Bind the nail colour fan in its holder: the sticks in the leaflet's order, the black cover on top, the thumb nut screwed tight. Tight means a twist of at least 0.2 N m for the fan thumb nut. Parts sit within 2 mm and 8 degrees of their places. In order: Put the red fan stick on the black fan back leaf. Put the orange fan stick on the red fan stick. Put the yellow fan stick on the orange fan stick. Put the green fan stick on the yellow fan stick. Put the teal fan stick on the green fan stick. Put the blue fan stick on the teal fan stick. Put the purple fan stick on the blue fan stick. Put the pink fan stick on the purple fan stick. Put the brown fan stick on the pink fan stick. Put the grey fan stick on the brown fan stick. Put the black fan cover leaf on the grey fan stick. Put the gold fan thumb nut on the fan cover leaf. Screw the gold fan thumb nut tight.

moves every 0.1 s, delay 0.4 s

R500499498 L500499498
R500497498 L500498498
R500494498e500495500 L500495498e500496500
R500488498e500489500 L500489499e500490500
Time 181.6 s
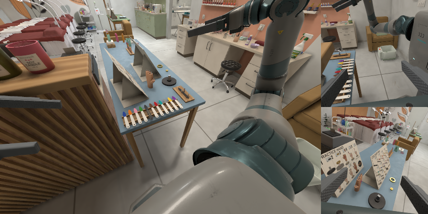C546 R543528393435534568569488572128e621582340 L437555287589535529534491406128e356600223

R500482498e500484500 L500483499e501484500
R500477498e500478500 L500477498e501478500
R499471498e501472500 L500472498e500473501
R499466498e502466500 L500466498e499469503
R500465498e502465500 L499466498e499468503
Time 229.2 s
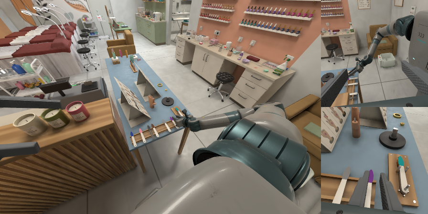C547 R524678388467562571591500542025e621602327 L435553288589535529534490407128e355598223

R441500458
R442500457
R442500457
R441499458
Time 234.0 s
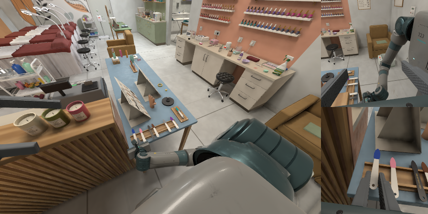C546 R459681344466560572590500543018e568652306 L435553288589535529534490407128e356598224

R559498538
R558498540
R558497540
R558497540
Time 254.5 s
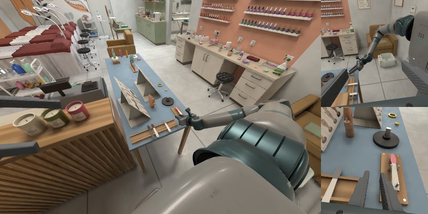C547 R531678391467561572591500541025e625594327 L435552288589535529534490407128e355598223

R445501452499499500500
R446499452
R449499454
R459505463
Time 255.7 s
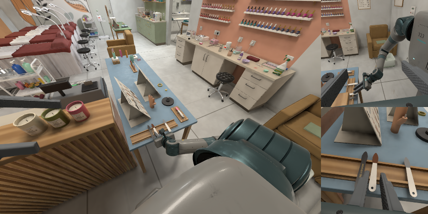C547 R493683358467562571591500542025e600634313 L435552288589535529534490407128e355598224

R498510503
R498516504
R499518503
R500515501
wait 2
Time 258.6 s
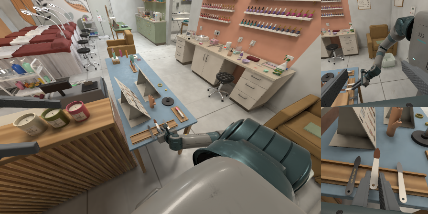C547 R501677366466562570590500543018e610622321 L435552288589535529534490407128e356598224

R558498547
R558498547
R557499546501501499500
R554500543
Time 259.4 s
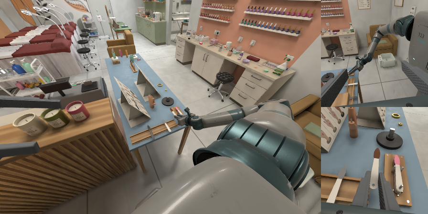C547 R537676397466562571590500543018e628584330 L435552288589535529534490407128e355598223

hold
hold
hold
hold
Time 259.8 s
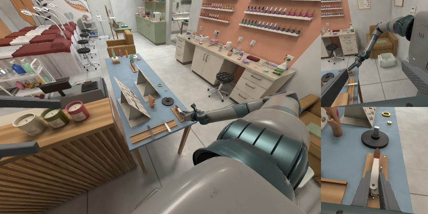C547 R547679405467562571591500542018e628581330 L435552288589535529534490407128e355598223

hold
hold
R499498498
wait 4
R500499498500499500500
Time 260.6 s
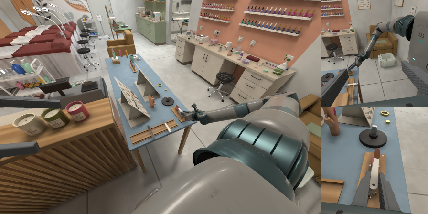C547 R548679406467562571591500542018e628581330 L435552288589535529534490407128e355598223

hold
R501502498
R501506498
R500511498
R500513499500500500514
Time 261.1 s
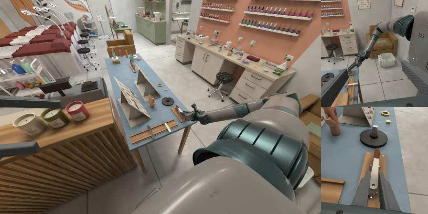C547 R548679405466562571590500543018e628581330 L435552288589535529534490407128e355598223

R500510499500500500507
R500506499
hold
hold
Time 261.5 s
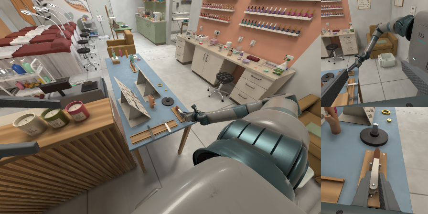C547 R548683405466562571590500543032e628584329 L435552288589535529534490407128e355598223

hold
R499486498
R496475494
R485474481
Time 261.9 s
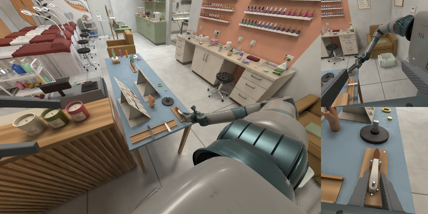C547 R548684405466562570590500543025e628586329 L435552288589535529534490407128e355598223

R473483466
R463494455
R457500450
R455502448
R455502447
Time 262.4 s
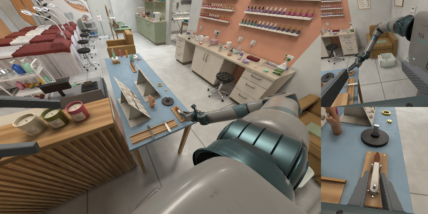C547 R545678402466562570590500543025e628582330 L435552288589535529534490407128e355598223

R455501447
R458501449
R467507459
R477512472
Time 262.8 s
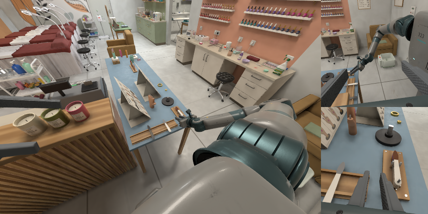C547 R532678387466562571590500543025e626595326 L435552288589535529534490407128e355598223

R488512484
hold
hold
hold
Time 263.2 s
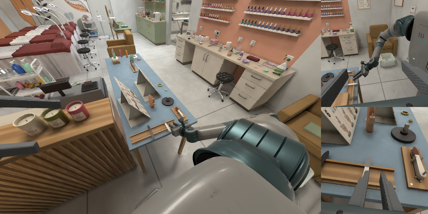C547 R519680372467562571590500543025e621609320 L435552288589535529534490407128e355598223

R500500499
hold
R499503501501500500500
R498510503
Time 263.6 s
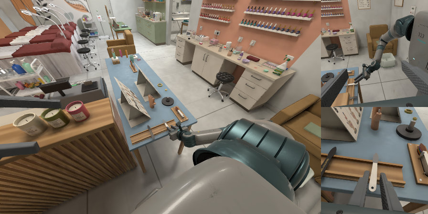C547 R517683369466562571590500543025e620612319 L435552288589535529534490407128e355598224

R498516504
R498518503
R500514501
R500508499
R500503499
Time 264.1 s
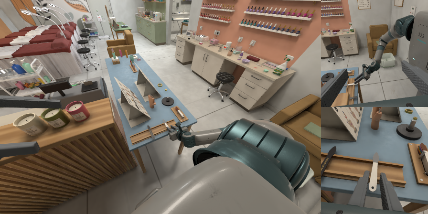C547 R517685370466562571590500543025e619614318 L435552288589535529534490407128e355598224

hold
R500499499500500500489
hold
hold
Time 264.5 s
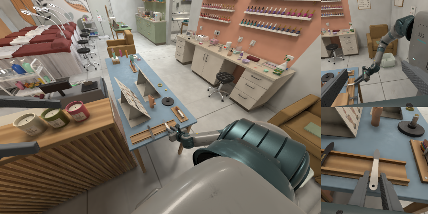C547 R517689371466562571590500543025e618616317 L435552288589535529534490407128e355598223

hold
hold
R500499499500500500494
hold
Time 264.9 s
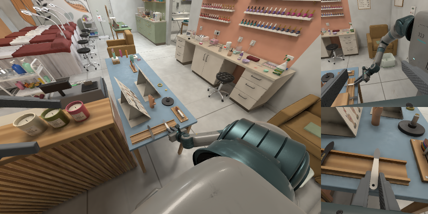C547 R517689371466562571590500543019e618616317 L435552288589535529534490407128e355598224

hold
R500485500
R502472501
R510462510
R520463521
R532473534
R541484544
R546493550
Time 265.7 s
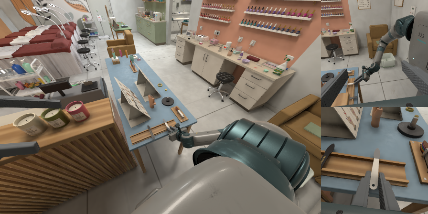C547 R517684371466562571590500543018e620612319 L435552288589535529534490407128e355598224

R549497553
R549498553e510456512
R547499550500501500500
R539504541
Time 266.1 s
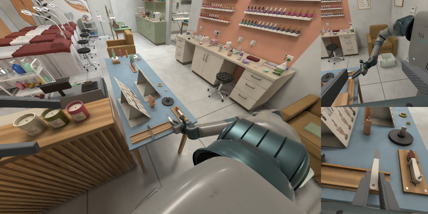C547 R527676382466562571590500543018e626594327 L435552288589535529534490407128e355598224

R528508529
R517508516
hold
R503501502
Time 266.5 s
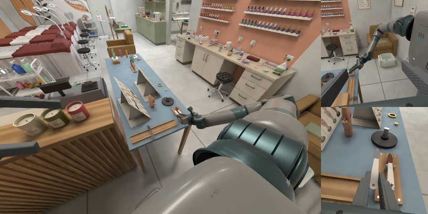C547 R542677399466562571590501543018e628581330 L435552288589535529534490407128e355598223

hold
hold
hold
R500499498
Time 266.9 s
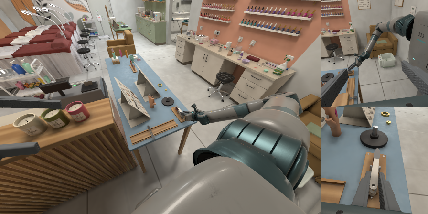C547 R548679405466562571591500542018e628582330 L435553288589535529534490407128e355598223

R500500497501499500500
R500502497
R500505498
R500509499
R500511499500500500515
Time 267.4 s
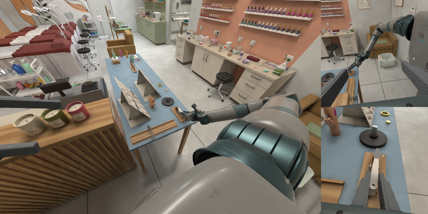C547 R548680405466562571590500543018e628582330 L435553288589535529534490407128e355598223

R500509499500500500507
hold
hold
hold
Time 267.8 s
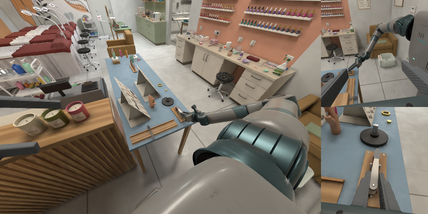C547 R548682405466562571590500543032e628585329 L435553288589535529534490407128e355598223

hold
R498487497
R494476494
R480475483
R466483471
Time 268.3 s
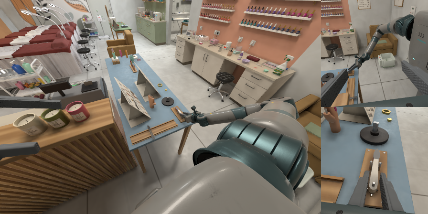C547 R548684405466562571590500543025e628587328 L435553288589535529534490407128e355598223

R454492462
R449498458
R447501456
R446502456
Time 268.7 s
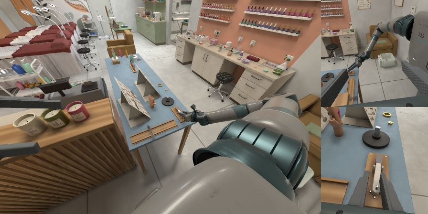C547 R543678401466562571590500543025e628583330 L435553288589535529534490407128e355598223

R446503456
R446503456
R446503455
R446502455
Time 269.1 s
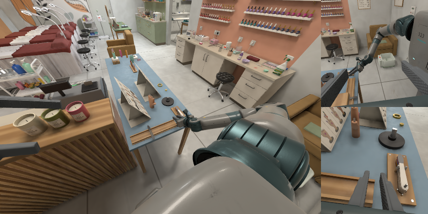C547 R526678388466562571590500543025e624598327 L435553288589535529534490407128e355598223

R446500456
R446499456
R447498455
R450499457
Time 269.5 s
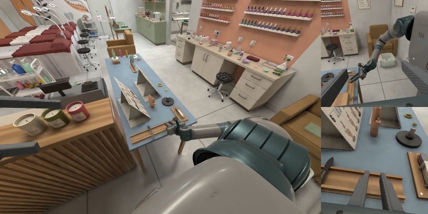C547 R509679374466562571590500543025e614617321 L435553288589535529534490407128e355598223

R461506466
R473512476
R486512486
hold
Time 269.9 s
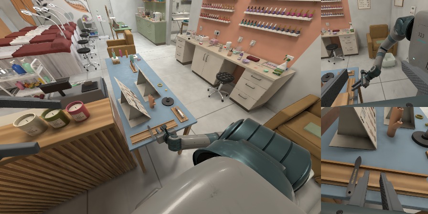C547 R492679360466562571590500543025e599634315 L435553288589535529534490407128e355598223

hold
hold
hold
hold
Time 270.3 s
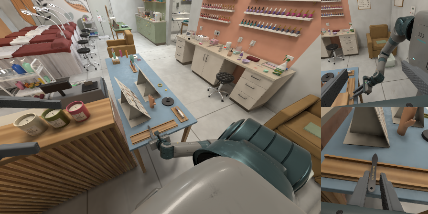C547 R485683354466562571590500543025e593640310 L435553288589535529534490407128e356598224

hold
R501500500
R501500501
hold
R501499500
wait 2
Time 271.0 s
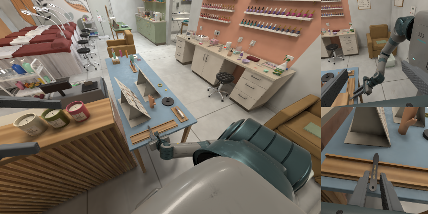C547 R485683354466562571590500543025e593640310 L435553288589535529534490407128e355598223

R500506502
R498513505
R498518505499501500500
R498517503
R500512501
R501506500500500500500
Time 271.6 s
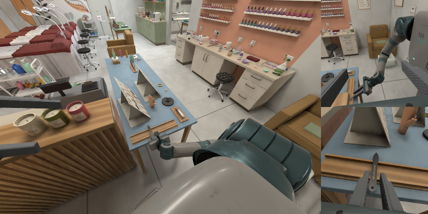C547 R485684355466562571590500543025e593640310 L435553288589535529534490407128e355598223

hold
R501500499500499500489
hold
R500499499500500500500
